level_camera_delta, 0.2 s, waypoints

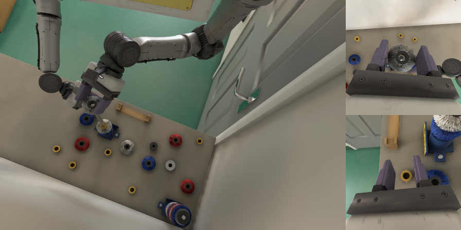R -206 791 329, 82 54 -20, -24 0 -97, 37. L -157 547 229, -49 55 -68, -81 -1 58, 55. Base. Camera 841, 13 93 35, 99 -13 0

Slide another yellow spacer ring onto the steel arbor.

R500513500500501500497 L499508500500500500498 B500500500
